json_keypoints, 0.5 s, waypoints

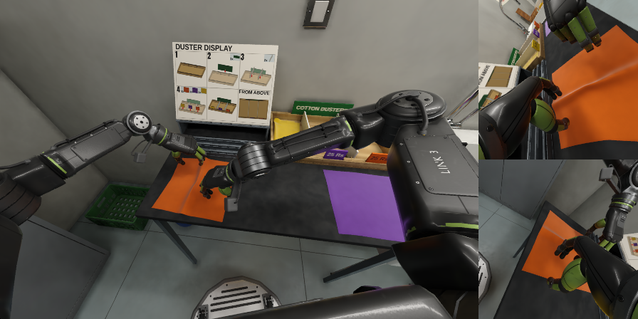R 383 15 39, 3 -3 -100, 46 89 -1, 50, tips 15 14 124, 24 80 125, 7 80 125, -10 41 66, -21 40 59. L 546 109 40, 17 -5 -98, 8 100 -3, 51, tips 15 -14 124, 24 -80 126, 6 -80 125, -10 -40 66, -22 -40 59. Base. Head -8 47. Camera 102 -11 508, 67 -10 -73, -14 -99 0
{"right": {"points": [379.1, 18.9, 158.9, 366.8, -16.0, 39.4, 399.1, 46.6, 38.6], "thumb": [15.1, 14.3, 124.1], "index": [23.8, 79.7, 125.2], "middle": [6.8, 79.8, 124.8], "ring": [-10.2, 40.6, 65.6], "little": [-21.2, 39.6, 59.3]}, "left": {"points": [525.5, 114.4, 158.1, 549.1, 144.2, 38.9, 543.8, 73.4, 41.3], "thumb": [15.2, -13.8, 123.9], "index": [23.6, -80.2, 125.9], "middle": [5.9, -79.5, 125.3], "ring": [-9.9, -40.3, 66.0], "little": [-21.8, -39.5, 59.2]}, "base": [0.0, 0.0, 0.000], "head": [-0.140, 0.819]}

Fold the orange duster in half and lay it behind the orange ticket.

{"right": {"points": [383.1, 127.8, 153.4, 363.3, 78.7, 40.1, 395.7, 140.4, 29.6], "thumb": [15.2, 13.8, 124.0], "index": [23.8, 79.4, 125.1], "ring": [-10.3, 40.6, 65.7], "little": [-21.8, 39.5, 59.2]}, "left": {"points": [548.2, 98.5, 151.3, 572.2, 104.7, 28.8, 564.6, 36.3, 44.1], "thumb": [15.2, -13.9, 123.9], "index": [23.6, -79.0, 125.8], "middle": [5.9, -79.6, 125.3], "ring": [-9.9, -40.3, 65.7], "little": [-21.6, -39.5, 59.3]}}
